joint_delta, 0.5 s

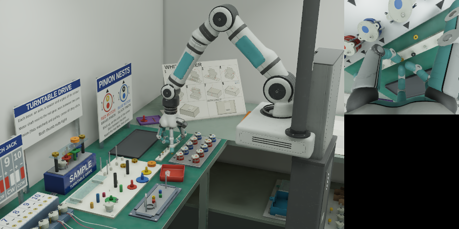R joints -3 37 113 0 29 -9, 537 22 28, 0 0 -100, 98 21 0, 15, tips 0 -15 133, 113 -36 129, 9 13 133, -9 13 133, -111 -36 131. Torso joints 671. Camera -348 1736 885, 43 -83 -35, -89 -46 0

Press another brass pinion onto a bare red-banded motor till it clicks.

R500512498500489501498t500502500i501499499m499499500r501498500l499500498
